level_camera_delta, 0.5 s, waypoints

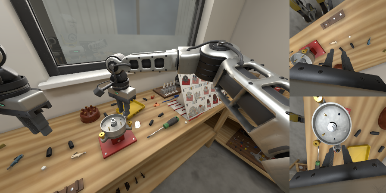R -93 284 343, 0 100 1, -84 0 54, 26. L -300 227 192, 0 100 0, -99 0 17, 25. Base. Head -18 31. Camera 414, 0 51 86, 100 0 0

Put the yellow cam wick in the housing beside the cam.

R550470488500518500500 L500500500500501500500 B500500500
